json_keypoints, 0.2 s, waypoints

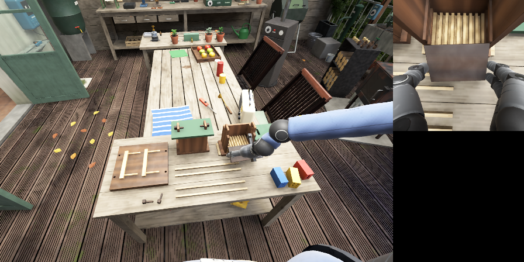R 655 -331 71, 47 2 -88, -2 -100 -4, 131, tips 0 -79 177, 15 73 178, -15 76 178. Base. Camera 135 -17 862, 68 -7 -73, -11 -99 0
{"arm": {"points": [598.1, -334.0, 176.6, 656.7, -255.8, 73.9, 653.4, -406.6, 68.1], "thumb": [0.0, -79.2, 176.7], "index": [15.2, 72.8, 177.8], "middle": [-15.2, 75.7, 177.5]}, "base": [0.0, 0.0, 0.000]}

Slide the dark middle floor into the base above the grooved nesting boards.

{"arm": {"points": [599.0, -335.8, 176.7, 658.9, -265.6, 74.0, 654.2, -401.7, 68.8], "thumb": [0.0, -60.6, 179.3], "index": [15.2, 56.9, 179.6], "middle": [-15.2, 60.0, 179.6]}}
